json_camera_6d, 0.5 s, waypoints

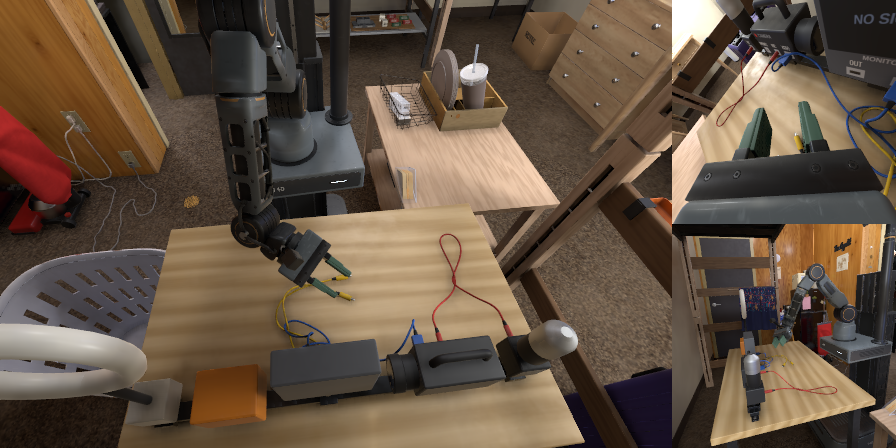R 2 110 591, 81 59 5, -57 80 -20, 36. Base. Camera 667, 0 -60 -80
{"arm": {"position": [0.002, 0.110, 0.591], "rotation": [0.160, -0.135, -0.978, -0.565, 0.800, -0.203], "gripper": 0.036}, "base": [0.000, 0.000, 0.000]}

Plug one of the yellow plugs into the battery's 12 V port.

{"arm": {"position": [0.015, 0.112, 0.639], "rotation": [0.460, -0.325, -0.826, -0.414, 0.744, -0.524], "gripper": 0.036}, "base": [0.000, 0.000, 0.000]}
